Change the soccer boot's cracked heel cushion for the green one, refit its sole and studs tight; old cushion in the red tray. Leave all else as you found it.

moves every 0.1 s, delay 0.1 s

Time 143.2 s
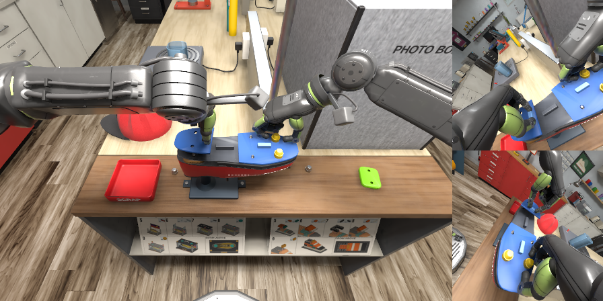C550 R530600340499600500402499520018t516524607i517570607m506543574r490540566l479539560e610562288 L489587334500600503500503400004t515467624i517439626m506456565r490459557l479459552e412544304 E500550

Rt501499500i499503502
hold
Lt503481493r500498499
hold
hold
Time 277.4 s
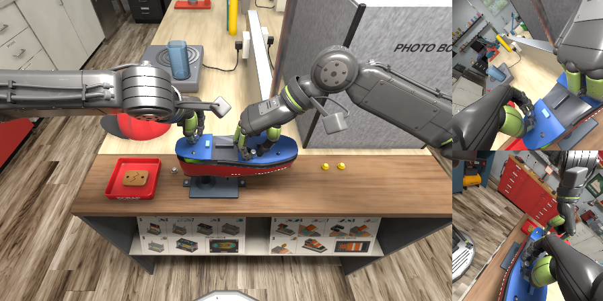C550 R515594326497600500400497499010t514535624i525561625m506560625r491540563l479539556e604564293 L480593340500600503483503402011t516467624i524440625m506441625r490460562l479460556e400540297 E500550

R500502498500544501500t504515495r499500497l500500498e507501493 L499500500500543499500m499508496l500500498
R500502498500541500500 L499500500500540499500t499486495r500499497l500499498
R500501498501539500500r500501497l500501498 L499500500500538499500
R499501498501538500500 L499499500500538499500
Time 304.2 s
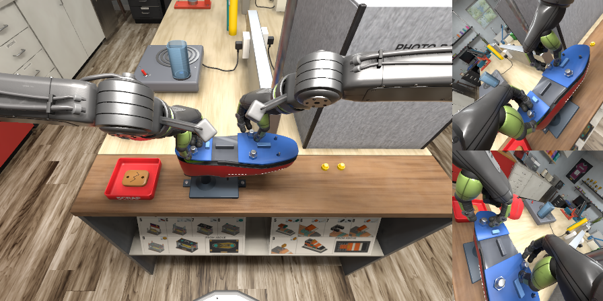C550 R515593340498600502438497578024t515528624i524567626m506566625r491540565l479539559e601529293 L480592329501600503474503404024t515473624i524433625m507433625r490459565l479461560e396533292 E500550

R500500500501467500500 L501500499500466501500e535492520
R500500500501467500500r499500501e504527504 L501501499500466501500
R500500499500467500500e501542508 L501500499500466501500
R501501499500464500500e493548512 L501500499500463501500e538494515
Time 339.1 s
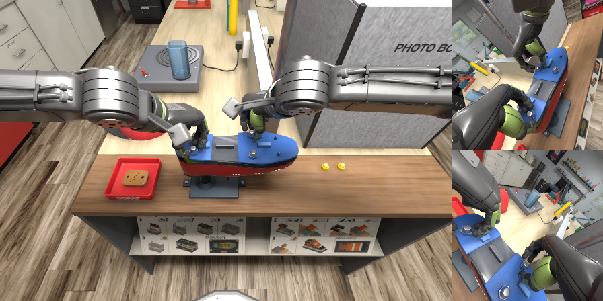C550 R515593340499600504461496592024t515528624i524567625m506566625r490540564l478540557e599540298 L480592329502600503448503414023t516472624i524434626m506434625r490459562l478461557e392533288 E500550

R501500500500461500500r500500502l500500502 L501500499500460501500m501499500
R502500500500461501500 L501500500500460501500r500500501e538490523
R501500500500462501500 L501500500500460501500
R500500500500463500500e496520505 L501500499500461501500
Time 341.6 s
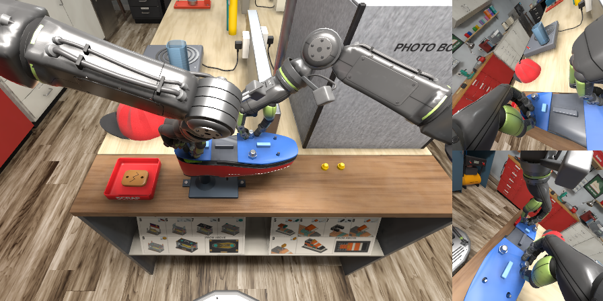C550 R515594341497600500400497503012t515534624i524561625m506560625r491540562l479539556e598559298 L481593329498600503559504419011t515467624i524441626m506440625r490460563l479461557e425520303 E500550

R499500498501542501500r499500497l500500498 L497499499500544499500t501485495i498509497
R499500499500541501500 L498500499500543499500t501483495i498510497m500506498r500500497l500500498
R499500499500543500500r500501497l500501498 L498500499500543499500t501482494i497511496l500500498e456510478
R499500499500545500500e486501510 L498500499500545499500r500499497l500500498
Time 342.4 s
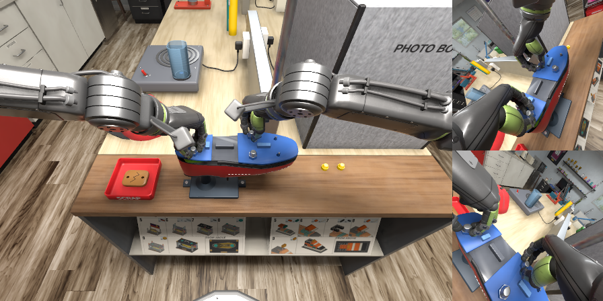C550 R515594341498600503472496596011t514534624i524560625m506560625r490541557l479541552e598555299 L480593329502600503438503421010t516465624i524440626m506440625r490459557l478459552e394525287 E500550

R499500499500531499500r500502499e473498515 L499500500500530499500
R500500499500531499500 L500499500500530499500e493526503
R499500499500531499500e470491513 L500499500500531499500r499499499e494542507
R499500499500531499500e471479512 L500499500500532499500e500545511
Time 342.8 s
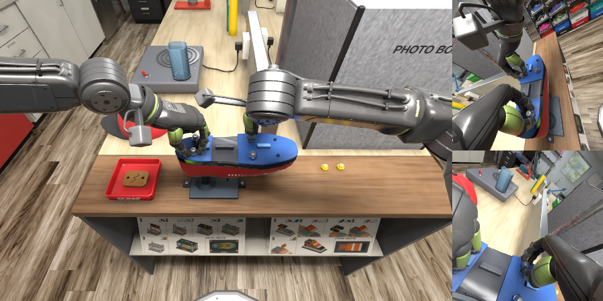C550 R515595341500600504517496598012t514534624i524560625m506560625r490543556l478541551e586555305 L480594329503600502410503457010t515466625i524440626m506441625r490458556l478458551e390530286 E500550

R500500499500525499500e477478508 L500499500499525499500
L500499499499513499500e504516506
R501500499500503500500
Rt505517495i498491497
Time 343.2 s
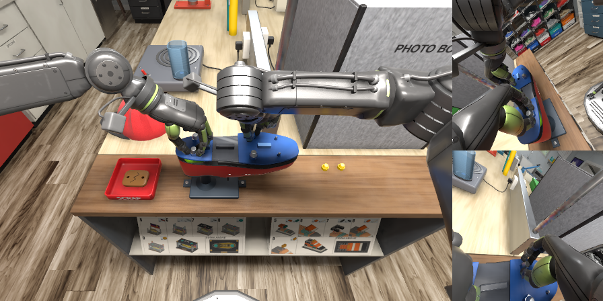C550 R515594340502600504549496587011t513534624i524560625m506560625r490543556l478541551e578548308 L480593329505600500401505490010t515466624i524440626m506440625r489457556l478458551e391543289 E500550

Lt501486495
R500500499t502509498i499495499m500496499 Lt501493498i499506498m500503499
R500500499500499500500t499500500i501500500m500501500e499495500 L500499499500499501500t501500500i500500501m500501500
R500500499500495500500t500498500i500502500m500502500e505488498 L500499499500495501500t500502500i500498500m500498500
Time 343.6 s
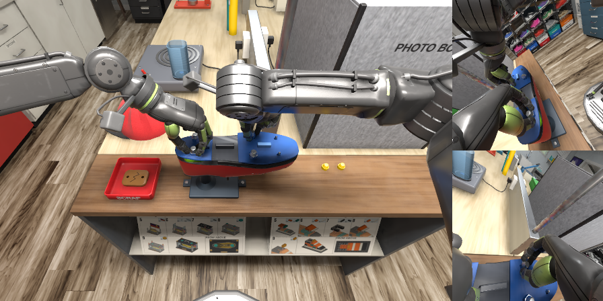C550 R515594340502600504549496587012t514534624i524561625m506560625r490543556l478541551e578548308 L480593329504600500401504491011t515466624i524440626m506440625r489457556l478458551e391543289 E500550

R500499499500490500500t500496500i500504500m500504500e510486496 L500498499500490500500t500504500i500496500m500496500
R501498499500482500500t500495500i499505500m500505500r500499502l500499501 L500497499500482500500t500506500i499493499m500493500r500501502l500501501e496489494
R501497499500473500500t501494500m500505500r500496503l501497503 L501496499500474501500t500506500i499494499m500493500r501503503l501503503
R502496499500468500500t501497500m501502500r500499505l500498505e532505487 L501497498500468501500t500503500i499497499m500498500r500502506l501502505
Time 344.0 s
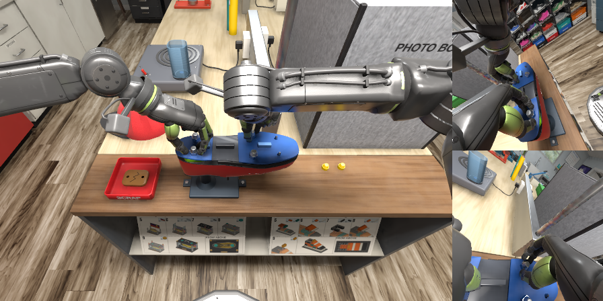C550 R515594340501600504535496593020t514530624i524565626m506564626r490543556l478541551e582543307 L480593329504600501403504475020t515470625i524435626m506435625r490458556l478459551e390540288 E500550

R502497498500466500500r500499503e532510485 L501498497500466500500i500500499r500501504e502481496
R502498498500465500500r500501505l500500502 L501498497500465500500i500502500r500500503l500500502e503491501
R501498499500464500500l501500502 L502497499500464501500r500500502l500500502
R501500500500463500500r500501503 L501499500500463500500r500500502
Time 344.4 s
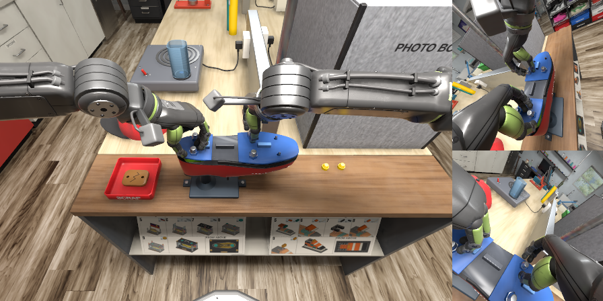C550 R515593340500600504486496599025t515527624i524566626m507566626r490541561l478539556e595545301 L480592329503600502426504433025t515473625i523433625m506433625r490460562l478461556e389533286 E500550

R502500501500462501500r500500502l501500502 L501498500501462500500r500500502
R502500500500461501500l500500502 L501499499500461501500r500500502l501500502
R501499499500460500500 L502499499500460501500r500500502
R500500500500460500500r500499501 L501499499500460501500r500500502
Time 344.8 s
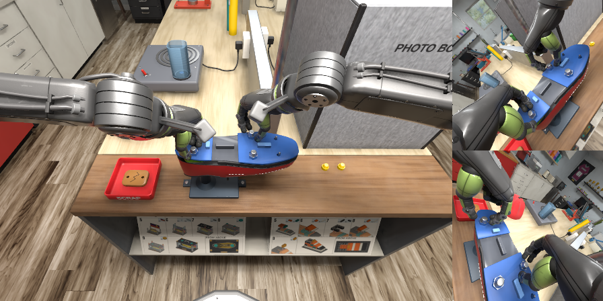C550 R515594341498600503441497581024t515527624i524566626m507566626r490541565l479539558e604548294 L480592329501600504467504406024t515473625i523434626m506433625r490460564l478461557e398532293 E500550

R500501500500460500500l500500501 L500499499500460501500l500500501
R499500500501459500500e489518508 L500499500500458501500e543495520
R499501500500455500500e479526514 L501501499499454501500e549485516
R500501499500453500500 L501502498499450501500e556469508
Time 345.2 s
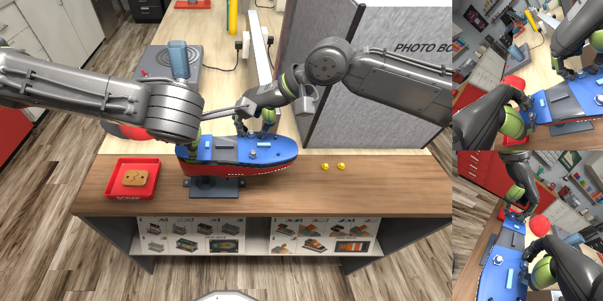C550 R515594341497600501404497526024t515527624i524566626m507566626r490540566l478539559e603553295 L480592329499600504533504406024t515473625i523434626m506433625r490460566l479461559e414530302 E500550

R500500498500467501500 L501501499500446501500e556467502
R499500498500485500500 L500499500501443501500e548484502
L500500499500443501500e540494502
L500501499500446501500e534494499
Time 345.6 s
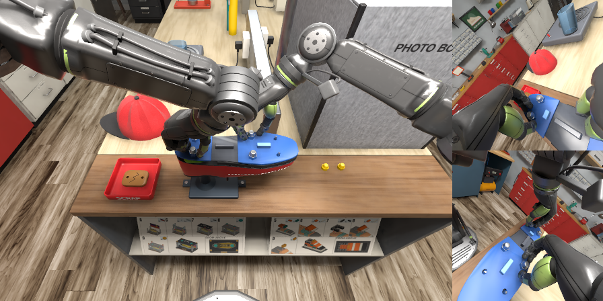C550 R515594341496600498402496479024t516528624i524566626m507566626r490540566l478539560e594558300 L481592329497600502591504458024t515473625i523434626m506433625r490460566l479461559e436519304 E500550

L500500499500464500500
L500499499500485500500
R499500499 L498499499
Rt499499500
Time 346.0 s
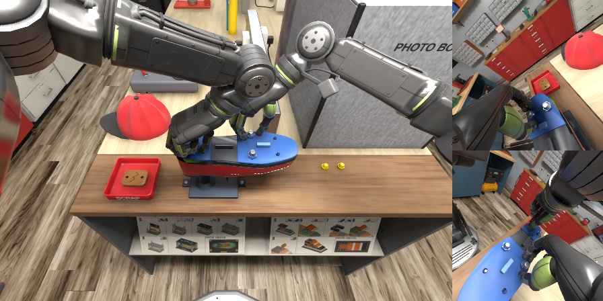C550 R515594341496600498402496478024t516528624i524566626m507566626r490540566l478539560e594558301 L481592329496600499599504510024t515473625i523434626m506433625r490460566l479461559e445518304 E500550

hold
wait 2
Rt498499501
L498500499
hold
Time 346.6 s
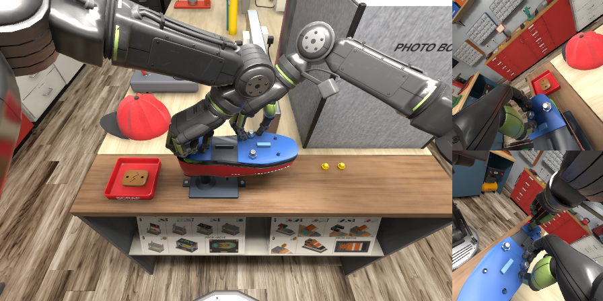C550 R515594341497600499402496479024t515528624i524566626m507566626r490540566l478539560e594558301 L481593329496600499599504510024t515473625i523434626m506433625r490460566l479461559e445518304 E500550

Rt498499500
L499500499
hold
Rt499505500i500495500m500494500 Lt500494500i500505500m501505500
Rt500505500
Rt500506500i500494500m500494500 L499500499500501500500t500494500i500506500m500505500
Rt500506500i500494500m500499500 L499500499500502500500t500499500i500506500m500505500
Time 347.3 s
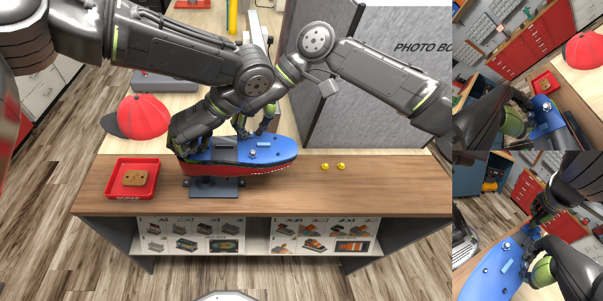C550 R515594341497600499402496479020t515529625i524564626m507563626r490540566l478539560e594557301 L481593329496600499599504510020t515471625i523436626m506436625r490460566l479461559e445518305 E500550

R499501499t500504499i500499499m500499499 L499501499500502500500i500506500m500505500
Rt501508497i499496498m499495497r500500499l501500499 L499501499500503500500t500497499i500502499m500501499
R500501499500501500500t502516494i498492497m499491496r500500497l501500497 L499501499500504500500t501489497i499504498m500503498r500500499
R499501499500502500500t502522491i498489496m499488495 L500500499500507500500t501481494i499507497m499506497r500500497l501500497
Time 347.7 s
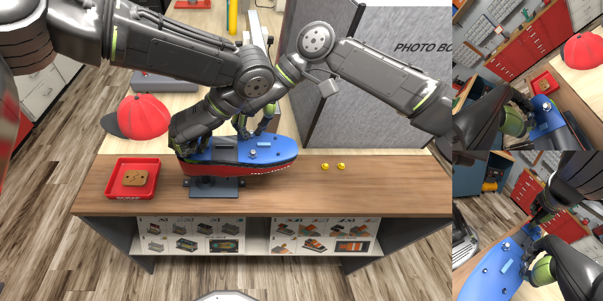C550 R515594341497600499402496478014t515532625i524562625m506561625r490540566l479539559e594558301 L481593329496600500600504507014t515470625i524441626m507440626r490460566l479461559e445518304 E500550

R499500499t502521492i498489496r500500497l501500497 L499500499500512500500t502476492i498511496m499510496
R499500499500502500500i498488496r500500497l501501497 L498500499500528500500r500500497e492490495
R499500499500504500500 L497500499500546499500r500500497l501500497
R499500498501507500500r500500497l500500498 L497500498500556499500t501479492
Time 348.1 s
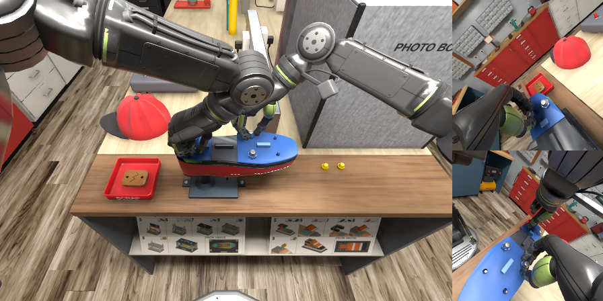C550 R515594341497600499402496481011t515534624i524561625m506560625r490540562l479539556e594558300 L481593329496600501599504484010t516467624i524441625m506441625r490460563l479461557e443515303 E500550

R499500499501511500500t503519493r500500497l500500498 L497500498500557500500m500508496r500500497e464489490
R499500499500524500500 L497500498500553500500r500500497l500500498
R499500499500537500500e522487486 L497500498500548500500e459497488
R499500498500543500500r499501498l500501499 L497500499500544500500
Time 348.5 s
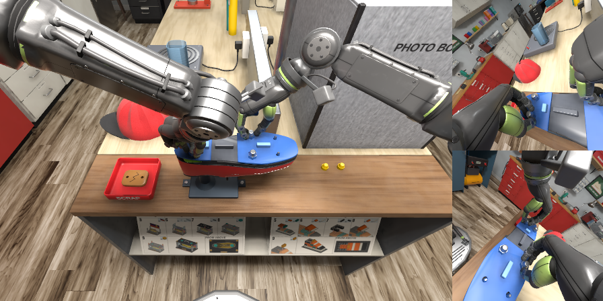C550 R515594341497600500400497502011t514534624i524561625m506560625r491540559l479540553e599557298 L481593329498600503557504418010t516467624i524441625m506442625r490460560l479461554e429511299 E500550

R499500498500542501500 L497500499500541499500r500499498l500499499
R499500499500540501500e506485495 L497500499500540499500e457508484
R499500498500539500500m500490496r500501499l500501499 L497501499500540499500
R498500498500541500500 L497500499500541500500i497512495r499499499l500499499
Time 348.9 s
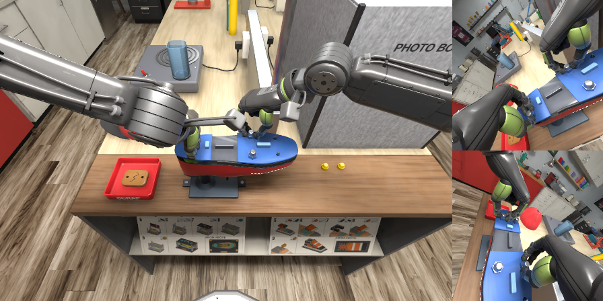C550 R515594341497600502419496559011t514534624i524561625m506560625r490541557l479541552e605550294 L481593329500600504497504400010t516466624i524441626m506441625r490460557l479460552e411513293 E500550

R498500498500543500500 L497501499499542500500e469508482
R498500499501539500500t504520493r500502499 L497501499499538499500t499481493i497513495r500498499l500499499e482498484
R498500499501532499500 L497500499500531499500
R499500499500527499500 L498500499500527499500
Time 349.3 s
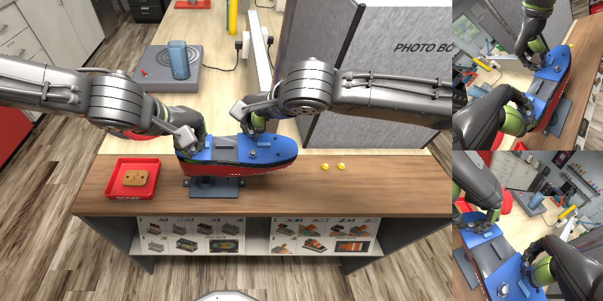C550 R515594340498600503461497592011t514534624i524560625m506560625r490542556l478541551e599547298 L480593329501600503447503415010t516466624i524440626m506441625r490459557l478459551e399515286 E500550

R499500499500526500500e478496513 L498500500500525499500e490512499
R499500499500526500500 L499500500500525499500e484531504
R498500499500528499500 L499500500500528499500e482545507
R499500499500530499500t507520493m499489495 L499500500500530499500e487549509
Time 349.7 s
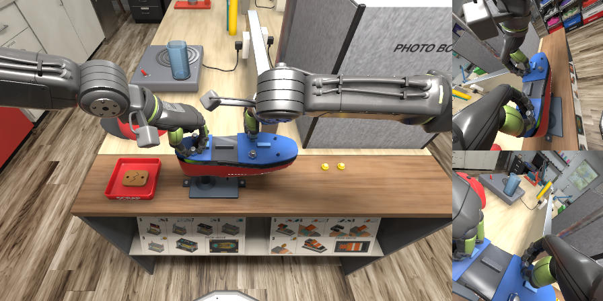C550 R515594341499600504505496600011t512534624i524560625m507560626r490543556l478541551e590546303 L480593329503600502415504447010t515465624i524440626m506440625r490457556l478459551e394520285 E500550

R499500499500531500500e469496512 L499500500500530499500e493548510
R499501499499535500500e465482510 L500499499500526500500e499539510
R500501499499545500500t509520493i498492497e454465508 L500499499500515500500
R500501499499554499500e445458504
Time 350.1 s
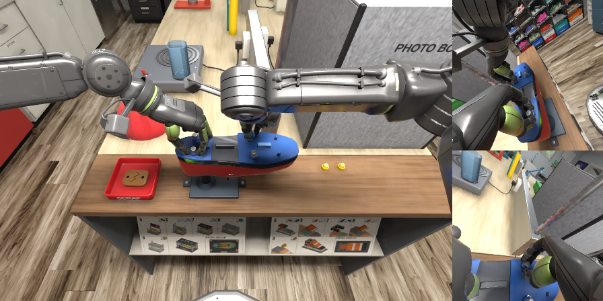C550 R514594341501600503550497586010t511535624i524558625m506561626r490543556l478541551e577542308 L480593329504600501401504486010t517465624i523439626m506441625r490457556l478459551e391538289 E500550

R500501499499559499500t511520493m499487494e443461499 Lt497482494i498515495
R501500498500550500500e453469495
R501500498500528500500
R501500497500509500500t513519493 L500500498
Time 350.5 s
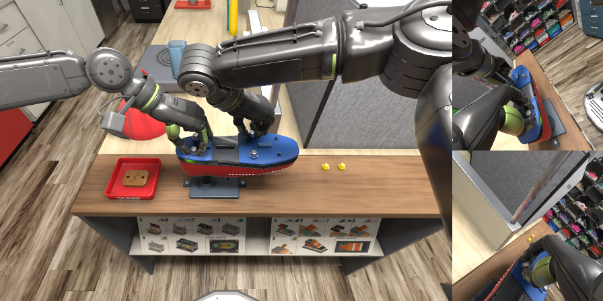C550 R515594341504600501596496526009t510535623i524557624m505562626r490543556l478541551e556526308 L481593329504600500401504491010t517465624i524439626m506440625r490457556l478459551e392540289 E500550

hold
Lt496483493
Rt508512496i498495498m500492496 Lt497489497i498509497m500506498
Rt501502500i500499500m500499500 L500500498500499500500t500498500i500502500m500501500
R501500497499497500500t500498500i500502500m500502500 L500499498500498500500t500502500i500498500m500498500
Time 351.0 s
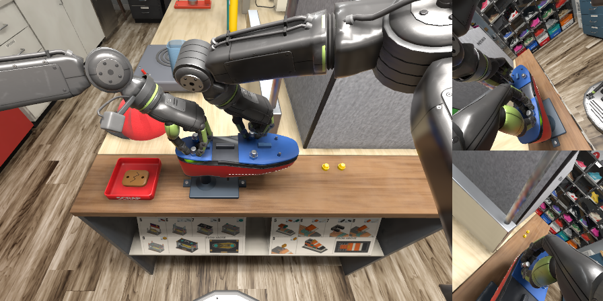C550 R514594341504600501598496519010t511535623i524557624m505561626r490543556l478541551e554525307 L480593329504600501401504491010t517465624i524439626m506440625r490457556l478459551e391540289 E500550

R501498497499492500500t500496500i500504500m500504500 Lt500504500i500496500m500496500
R501497497499485501500t501494500i500506500m500505499r500499501l500499501 L500498498500494501500t499506499i499494499m500494499r500501501l500501501
R501497498500476501500t503494500i499507500r500499502l501498503 L501498498500481501500t499507500m501494500r500503503l501502503e498483494
R501496498500469500500t503497501i499506501m501501500r500498506l501498505 L502499498500471500500t498505500i499498499m501495500r500502506l501502505
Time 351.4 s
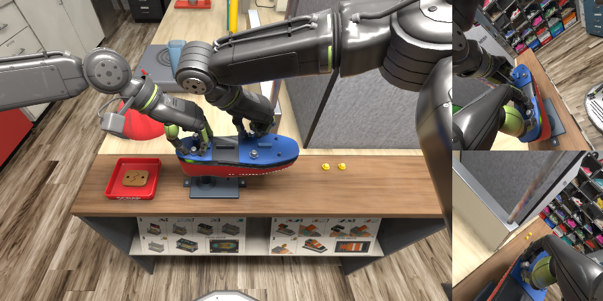C551 R515594340504600501595496530018t511531624i524562625m505565626r490543556l478541551e557524307 L480593329504600501401504486018t517469624i524434626m505436625r490458556l478459551e391539288 E500550

R501497498500467500500t503499501i499503501r500499504e520489494 L501499498500468500500t499502500m501499500
R501499499500467500500r500499507 L501500499500468501500t499500500i500501500m500501500r500500503
R501499499500467500500i500499500r500499505l500500502 L501500499499469501500i500501500r500500502l500500502e503496502
R502500499500465500500r500499503 L502500499500471500500r500500502e500514506
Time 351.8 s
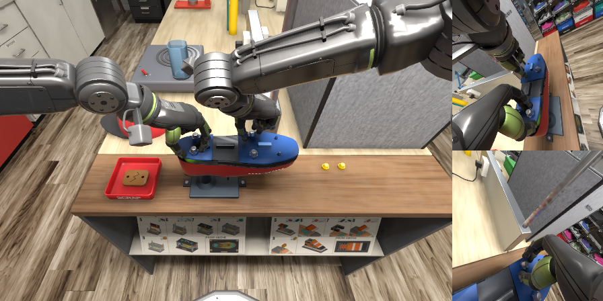C550 R514593341503600503571496571025t514527625i523567626m506567626r490541562l479539556e565520305 L480593329503600502417503444025t515473624i523433625m506432625r491460562l479461556e391529286 E500550

R502501499500459500500r500500502l500500502 L501499500501481499500l500500502
R502501499500453500500e546503487 L501499500500492500500r500500502l500500502e500510503
R502500498500450501500l500500502 Lr500500502
R502500498500455501500e544508483
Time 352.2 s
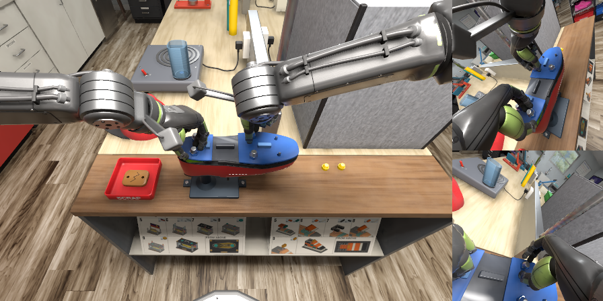C550 R515594340502600503526497596024t514528625i524567626m506566626r490540566l478539558e581519301 L480593329503600503436504423024t515473624i523433625m506433625r491460564l479461558e391534287 E500550

R502500499501472501500
R501500500500489500500t500499500
R500500500500498500500
hold
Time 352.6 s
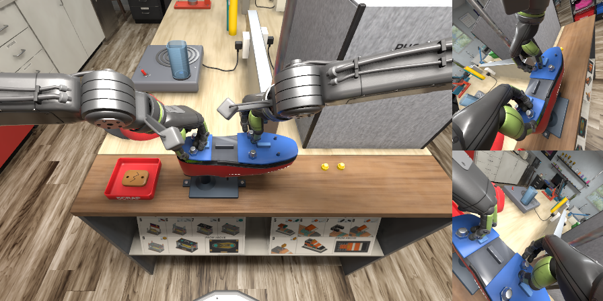C550 R515594340499600504473496596024t515528625i524567626m506566626r490540566l478539559e593522296 L480593329502600502436503423024t515473624i523433625m506433625r491460566l479461559e390534288 E500550

R500500499 Ll500500501
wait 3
L501499499
hold
L501499499
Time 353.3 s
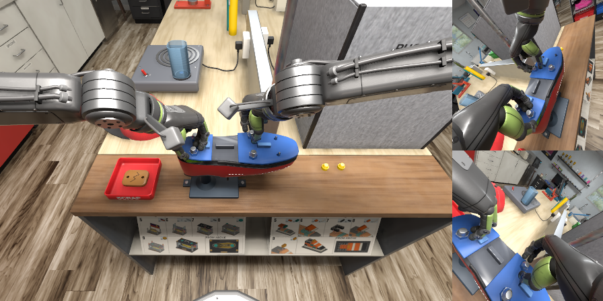C550 R515594340499600504473496596024t515527624i524567626m506566626r490540566l478539559e593522296 L480593329502600502436503423024t515473624i523433625m506433625r491460566l478461560e391534288 E500550

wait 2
R500500499500501500500t500505500i500495500m500494500 Lt500496500i500504500m500505500
R501500499 L501498499501501500500
R501500499500502500500t500505500i500494500m500494500 L501498499501502500500t500496500i500504500m500505500
Rt500505500i500494500m500499500 L501498500500502500500t500501500i500505500m500505500
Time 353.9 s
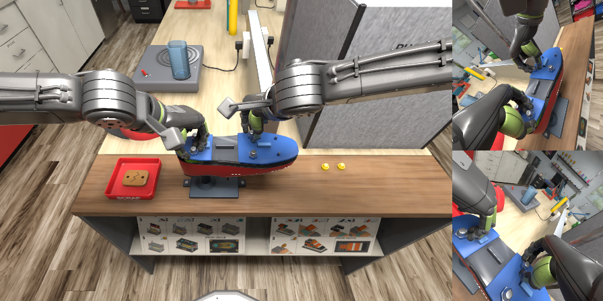C550 R515594340499600503474496597017t515531625i524562626m506562626r490540566l478539559e593522296 L480593329502600503436504424018t515470624i524437625m506437625r491460566l478461560e391534288 E500550

R500500498500502500500t500505500i500499500 Li500505500m501500500
R501500498500502500500t501504499i500497499m500496499 L501499499500501500500t499500500i500501500m500501500
R501500499500502500500t502512496i499493497m500492496r500500498l501500498 L500499498500502500500t501491498i499503498m500504498r500500499l501500499
R500500499500504500500t502519493i498488496m499488495r500500497 L500499498500504500500t501483495i499506497m499508496r500500497l501500497
